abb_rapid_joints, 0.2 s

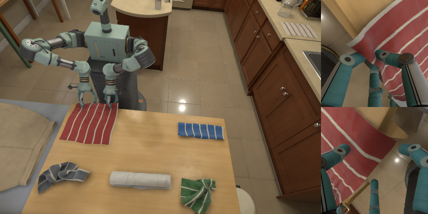R joints 115 19 -126 140 -151 86 104, 432 -95 855, 54 1 -84, -84 0 -54, 96, tips 0 -56 147, 48 28 147, -48 28 147. L joints 120 18 -126 136 -142 80 102, 449 85 876, 53 0 -85, 85 1 53, 0, tips 0 9 145, 4 -3 144, -6 -4 144. Torso joints 257. Base. Camera 1105 409 1848, -58 1 -82, -8 99 7
T_ROB_R: MoveAbsJ [115.2,19.4,-125.8,140.2,-150.8,86.0,103.6], vmax, fine, tool0;
T_ROB_R: g_MoveTo 95.7;
T_ROB_R: Set_thumb [0.0,-55.7,146.8];
T_ROB_R: Set_index [48.4,27.8,146.9];
T_ROB_R: Set_middle [-48.5,28.0,147.0];
T_ROB_L: MoveAbsJ [119.8,18.2,-125.5,135.8,-142.0,79.8,101.9], vmax, fine, tool0;
T_ROB_L: g_MoveTo 0.0;
T_ROB_L: Set_thumb [0.0,9.3,144.7];
T_ROB_L: Set_index [4.3,-3.5,144.2];
T_ROB_L: Set_middle [-5.9,-3.7,144.1];
Set_torso [257.3];
Set_base [0.0,0.0,0.0];

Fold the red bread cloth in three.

T_ROB_R: MoveAbsJ [113.5,18.0,-128.2,140.4,-157.6,88.7,106.2], vmax, fine, tool0;
T_ROB_R: g_MoveTo 96.0;
T_ROB_R: Set_thumb [0.0,-56.0,146.9];
T_ROB_R: Set_index [48.8,27.9,146.9];
T_ROB_R: Set_middle [-48.9,28.1,147.0];
T_ROB_L: g_MoveTo 21.7;
T_ROB_L: Set_thumb [0.0,-11.3,131.0];
T_ROB_L: Set_index [-20.6,11.5,122.2];
T_ROB_L: Set_middle [19.0,11.3,122.2];
Set_base [0.0,0.1,0.0];
